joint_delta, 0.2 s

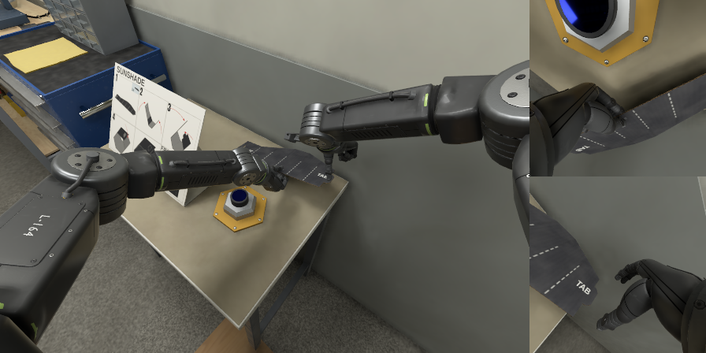R joints 102 16 -129 82 71 -76 100, 597 -159 163, -15 -21 -97, 84 -55 -1, 72, tips 13 -4 104, 20 79 106, 5 81 105, -9 34 56, -18 32 50. L joints 74 17 -108 68 71 -22 -133, 651 -16 81, 84 -49 -24, 37 19 91, 0, tips 11 -34 104, 20 -41 105, 6 -43 105, -9 -36 47, -18 -35 43. Torso joints 755. Base. Head 3 49. Camera 134 4 646, 65 3 -75, 5 -100 0

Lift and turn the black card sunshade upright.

R559536524520562508476479t500511500i500490500m500488500r500500500l500500500 L521538511575416484561500t507465478i494518490m498515491r500501500l500500500 B500500500
